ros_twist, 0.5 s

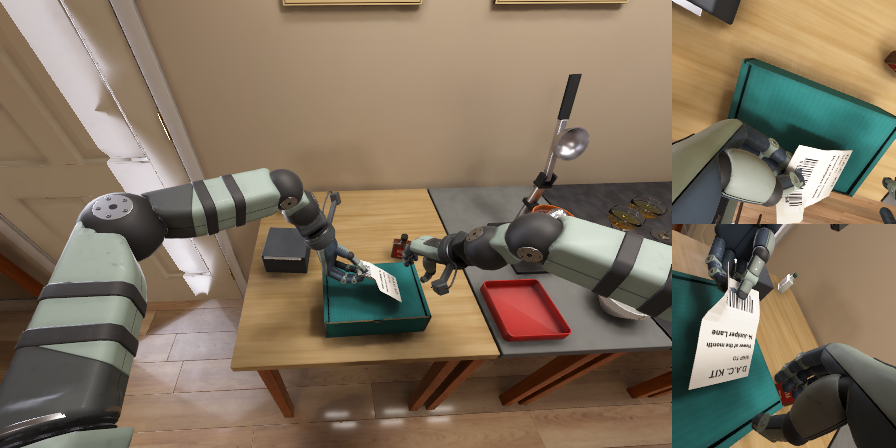R 524 -122 150, 3 2 -100, 79 61 3, 36, tips 13 15 105, 17 64 105, 3 63 105, -10 64 102. L 505 -1 153, -15 -92 -36, 6 -38 92, 0, tips 12 -33 104, 17 -42 105, 3 -41 105, -11 -37 101. Base. Head 7 45. Camera 136 10 663, 70 9 -71, 12 -99 0

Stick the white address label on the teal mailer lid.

right_twist: {linear: {x: 0.000, y: 0.008, z: -0.006}, angular: {x: 0.00, y: 0.00, z: 0.00}}
right_gripper: {position: 0.036}
right_thumb: {thumb_x: 0.000, thumb_y: 0.000, thumb_z: 0.000}
right_index: {index_x: 0.000, index_y: 0.000, index_z: 0.000}
right_middle: {middle_x: 0.000, middle_y: 0.000, middle_z: 0.000}
right_ring: {ring_x: 0.000, ring_y: 0.000, ring_z: 0.000}
left_twist: {linear: {x: 0.013, y: 0.001, z: -0.068}, angular: {x: 0.07, y: 0.01, z: 0.03}}
left_gripper: {position: 0.000}
left_thumb: {thumb_x: 0.000, thumb_y: 0.000, thumb_z: 0.000}
left_index: {index_x: 0.000, index_y: 0.000, index_z: 0.000}
left_middle: {middle_x: 0.000, middle_y: 0.000, middle_z: 0.000}
left_ring: {ring_x: 0.000, ring_y: 0.000, ring_z: 0.000}
cmd_vel: {linear: {x: 0.000, y: 0.000}, angular: {z: 0.000}}
head: {pan: 0.00, tilt: 0.00}
